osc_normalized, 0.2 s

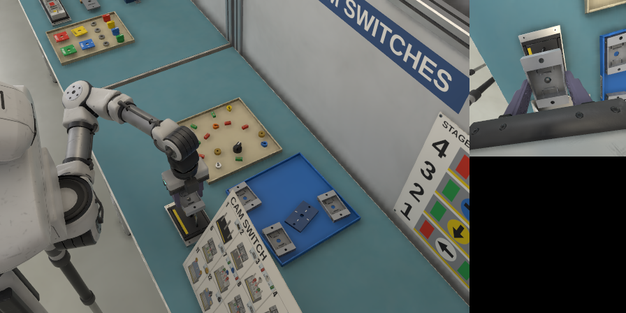R 525 52 116, -1 1 -100, 99 17 0, 56. Base. Camera 402 -658 1153, 22 60 -77, 94 -34 0

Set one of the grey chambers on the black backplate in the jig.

[-0.001, 0.000, -0.064, 0.000, 0.000, 0.000, 0.08, 0.000, 0.000, 0.000]
